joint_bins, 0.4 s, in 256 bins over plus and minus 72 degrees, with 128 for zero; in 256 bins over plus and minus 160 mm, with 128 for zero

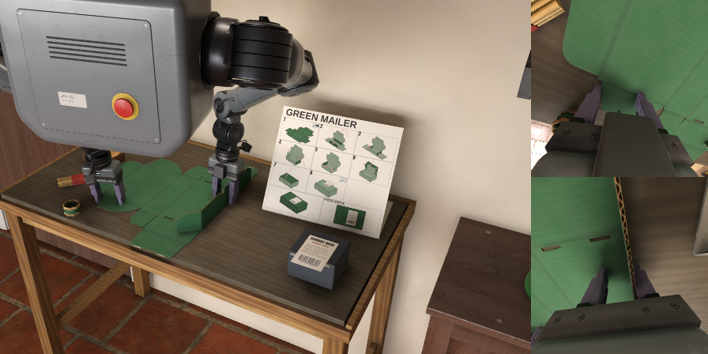R joints 67 6 -113 61 -58 -2 -20, 456 -43 30, -9 4 -99, -22 -98 -2, 43. L joints 51 55 -98 102 -45 -31 127, 357 273 31, 11 -5 -99, 3 -100 6, 62. Torso joints 571. Base. Camera -844 -468 927, 83 19 -52, 24 -97 2

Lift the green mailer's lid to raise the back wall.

128 128 128 128 128 128 128 118 121 136 126 138 153 113 120 164 128 128 128 128
